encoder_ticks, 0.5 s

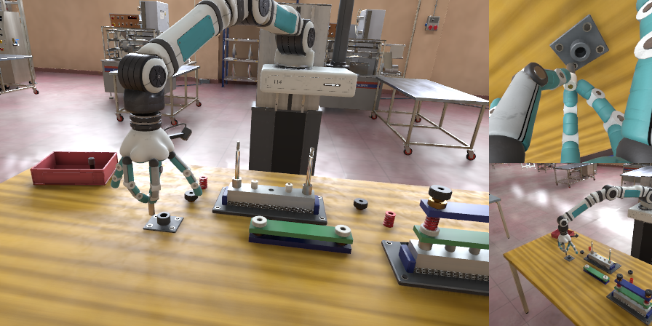R joints 26 71 46 0 63 -23, 714 -318 76, 0 0 -100, 100 -5 0, 11, tips 0 -13 146, 96 -31 141, 8 11 146, -8 11 146, -95 -31 143. Torso joints 732. Camera 1343 -81 411, -93 -6 -37, -8 100 4
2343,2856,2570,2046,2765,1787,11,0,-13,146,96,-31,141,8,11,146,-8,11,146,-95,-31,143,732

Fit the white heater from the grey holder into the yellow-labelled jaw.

2299,2650,2811,2046,2730,1830,0,0,2,136,89,-29,145,0,-1,138,1,-1,138,-91,-30,145,732
